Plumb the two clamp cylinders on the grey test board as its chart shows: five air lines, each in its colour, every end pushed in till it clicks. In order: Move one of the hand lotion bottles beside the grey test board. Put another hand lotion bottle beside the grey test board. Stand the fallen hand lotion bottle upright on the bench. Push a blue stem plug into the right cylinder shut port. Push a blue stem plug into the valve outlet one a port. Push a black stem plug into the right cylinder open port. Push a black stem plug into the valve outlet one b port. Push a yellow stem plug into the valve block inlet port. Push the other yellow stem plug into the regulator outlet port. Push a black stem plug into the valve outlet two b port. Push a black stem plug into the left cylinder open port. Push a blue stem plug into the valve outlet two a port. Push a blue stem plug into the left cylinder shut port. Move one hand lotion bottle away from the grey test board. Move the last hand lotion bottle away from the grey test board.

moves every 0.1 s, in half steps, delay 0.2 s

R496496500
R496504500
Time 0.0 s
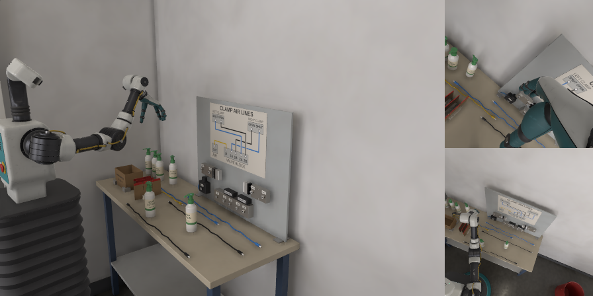C515 R406581706500600500573500568096t515488623i521606624m504606625r487607622l472604602e375589635

R496518500e500520500
R496536500e500538502
R498546500e502548502
R498536498e504542502
R496518498e504526502
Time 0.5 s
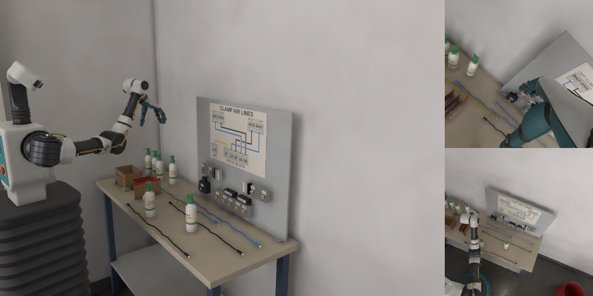C515 R406588706500600499573501568096t515488623i521606624m504606625r487607622l472604602e375596635

hold
hold
R496492498
hold
hold
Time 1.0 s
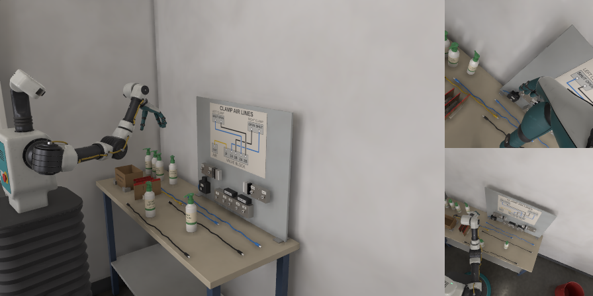C515 R406590706500600500573500568096t515488623i521606624m504606625r487607622l472604602e375599635

R510506503506504498500t500504501i500496501m500495500r500495500l500497502
R523514506514508495500t500512501i500488501m500488500r500488500l500491505
R539526505521512492500t500508501i500487501m500488500r500488500
R550534504525516490500t500505500i500496500m500495500r500495500l500497502
R560540501527520488500t500502500i500501500r500497500l501497501
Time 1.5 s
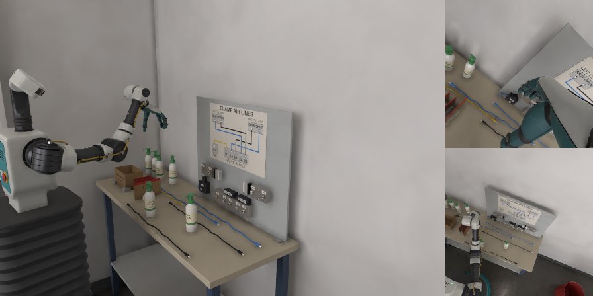C515 R411593707503600508576493565082t515498624i521594626m504596625r488596622l472597606e376605634

R564540497529522488500t500509501i500497500m500498500r500498500
R561538489529522486500t500503500i500497500m500497500
R559538483531522486500t500511501i500495501m500496500
R556536478529522484500t500498500i500501500m500499500
R554534472529522484500t500497499i500501499l499503499
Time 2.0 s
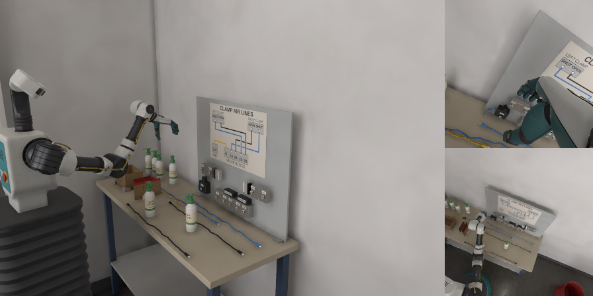C515 R428603707517594531584470545072t515505625i521591626m504592625r488593622l473591609e375623628

R550530466529522484500t500495499
R547530460529522482500
R543528457529520482500
R540528451529520480500
R534522447529518480500
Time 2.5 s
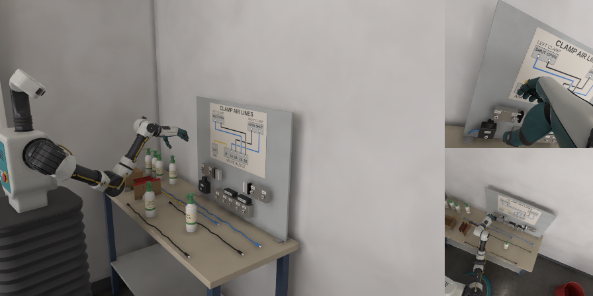C515 R442611699537580548584449519075t515502624i521592625m504592625r488593622l473593608e373640618

R530522442529518480500
R523518440531516480500
R519518436530516478500
R511514437530512478500
R507514435530508478500
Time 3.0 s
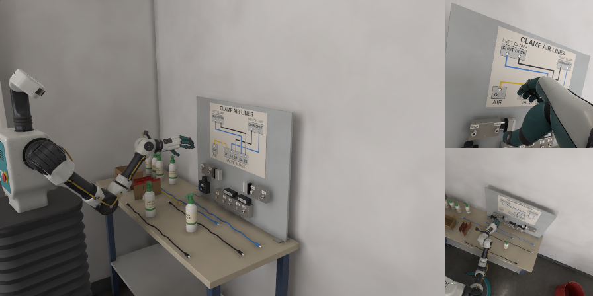C515 R451616684558557559574434491075t515502624i521592625m504592625r488593622l473593608e368655604

R503514436532506477500
R501518438532502477500
R500520444532498479500
R504524448533494483500
R509524457529492490500
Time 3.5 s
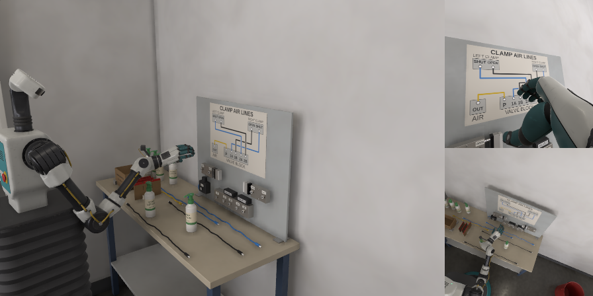C515 R453620669568527568561427469075t515502624i521592625m504592625r488593622l472593608e363665586

R513520467524490494500
R511512483
R504504494506498500500
hold
hold
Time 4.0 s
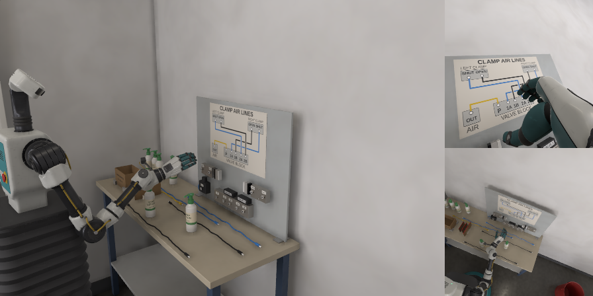C515 R456624662564512576559429461075t515502624i521592625m504592625r488593622l472593608e364668576

hold
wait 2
R496494500
hold
R496494500
hold
